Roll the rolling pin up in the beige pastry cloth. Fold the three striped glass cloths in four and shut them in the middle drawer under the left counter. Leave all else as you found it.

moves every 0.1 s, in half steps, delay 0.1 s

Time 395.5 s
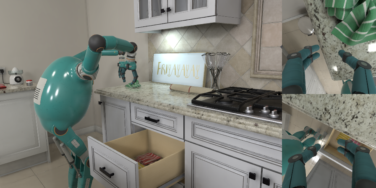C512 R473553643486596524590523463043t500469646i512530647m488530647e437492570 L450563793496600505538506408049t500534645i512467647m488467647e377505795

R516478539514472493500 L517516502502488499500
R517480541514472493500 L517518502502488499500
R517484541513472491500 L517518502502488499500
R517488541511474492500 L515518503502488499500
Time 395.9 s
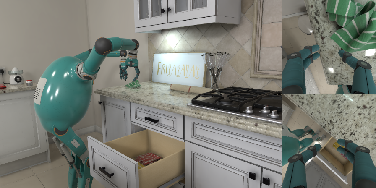C512 R477547652486594531598518489043t500469646i512530647m488530647e446496571 L454568794496600506548507413049t500534645i512467647m488467647e381507794

R516490539511476492500 L514516501502488499500
R515492533510478493500 L514514501500490500500
R513494529509480495500 L512512501500492500500
R512496527507484496500 L509510500500492500500
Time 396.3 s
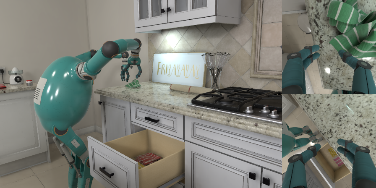C512 R480545660486592536599512508043t500469646i512530647m488530647e455501575 L457571794495600506556508417049t500534645i512467647m488467647e384509792

R510498524507486496500 L509508500502494499500
R508500519507488496500 L507508501502496499500
R505500513504492495500 L505506502501496502500
R505500509 L504504500
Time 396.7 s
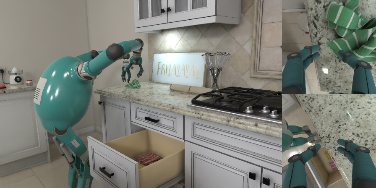C512 R482544665484591538598509519043t500469646i512530647m488530647e460504577 L459573794495600507559508420049t500534645i512467647m488467647e386510791

R503500505502498499500
hold
hold
L500506500
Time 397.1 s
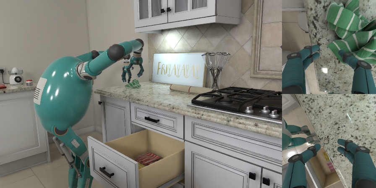C512 R483544667484591539597507523043t500469646i512530647m488530647e461505578 L460574794494600507560509421049t500534645i512467647m488467647e387511791

L501512502
L501516502
L501518502
L500520500
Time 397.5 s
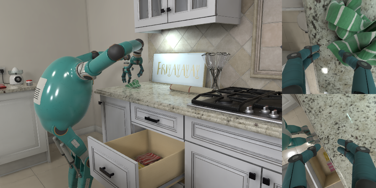C512 R483544667484591539597507523043t500469646i512530647m488530647e461505578 L460576794494600507560509421049t500534645i512467647m488467647e388512791

L502518499
L503516501
L501514502
L497508504
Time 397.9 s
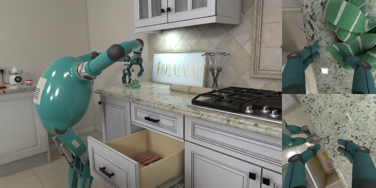C512 R483544667484591539597507523043t500469646i512530647m488530647e461505578 L460579794494600507560509421049t500534645i512467647m488467647e388514791

L494502506
L492502511
L488502515
L485504519
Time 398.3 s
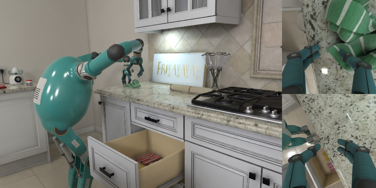C512 R483544667484591539597507523043t500469646i512530647m488530647e461505578 L459580795495600507560509421050t500535645i512467647m488467647e387514792

L483504523
L482504525500500500500
L480504526499498498500t500498500e480494513
L479504525496498497500
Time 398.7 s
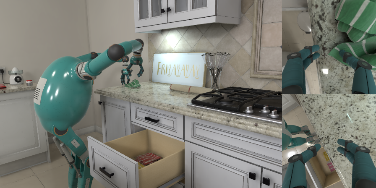C512 R483544667484591539597507523043t500469646i512530647m488530647e461505578 L457581799495600506560508421051t500535645i512467647m488467647e384514794

L479504525495500496500
L482506525491500491500
L484508525485500488500t500498500
L484510522481500485500
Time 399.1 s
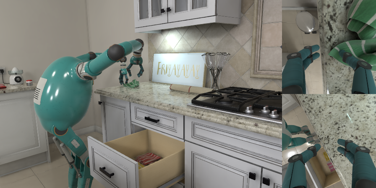C512 R483544667484591539597507523043t500469646i512530647m488530647e461505578 L452581805500600502561502421050t500535645i512467647m488467647e377514798

L485510519478500484500
L488510515477500483500
L490510515477500483500
L490510515477500483500
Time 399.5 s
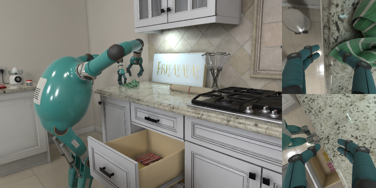C512 R483544667484591539597507523043t500469646i512530647m488530647e461505578 L450583808511598485560481422049t500534645i512467647m488467647e369518803

L491510514479500482500
L492510511479500482500
L492510511480500483500
L494508510481500485500
